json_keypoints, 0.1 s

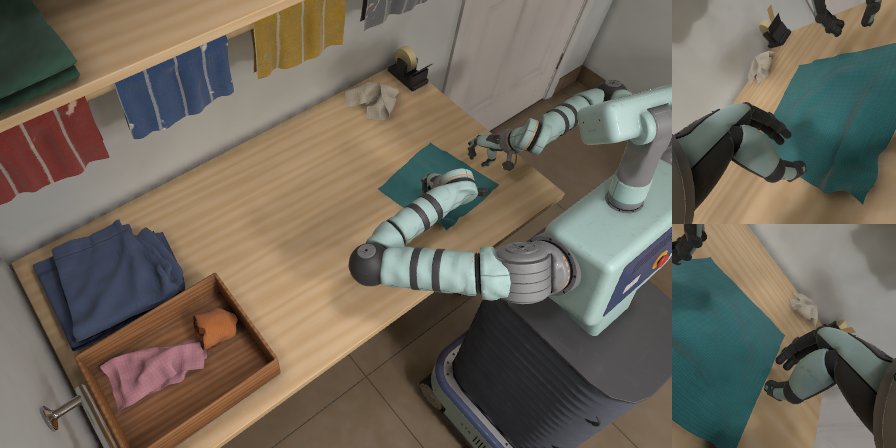R 452 -93 872, 8 1 -100, 99 13 8, 25, tips 13 22 104, 18 59 105, 3 61 105. L 433 95 865, 1 -1 -100, -95 31 -1, 35, tips 13 -16 104, 18 -63 105, 3 -64 105. Base. Camera -104 854 2052, 44 -35 -83, -61 -79 2
{"right": {"points": [442.5, -94.3, 991.7, 429.1, -96.4, 870.4, 474.0, -90.6, 873.8], "thumb": [13.1, 21.8, 103.7], "index": [17.7, 59.0, 105.0], "middle": [3.4, 60.8, 104.8]}, "left": {"points": [431.4, 96.1, 985.1, 406.6, 103.3, 864.7, 458.7, 86.5, 865.4], "thumb": [13.1, -15.8, 104.2], "index": [17.5, -62.6, 105.2], "middle": [3.3, -63.6, 105.0]}, "base": [0.0, 0.0, 0.000]}

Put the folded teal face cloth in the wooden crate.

{"right": {"points": [458.5, -90.9, 988.3, 440.4, -93.2, 866.8, 491.6, -85.7, 870.2], "thumb": [12.2, 17.3, 104.4], "index": [17.4, 62.1, 105.6], "middle": [3.4, 62.1, 105.7]}, "left": {"points": [441.2, 101.2, 982.5, 418.8, 104.5, 862.4, 465.2, 97.7, 862.7], "thumb": [13.1, -16.8, 104.2], "index": [17.5, -61.6, 105.2], "middle": [3.3, -61.6, 105.0]}, "base": [-0.1, 0.2, 0.001]}
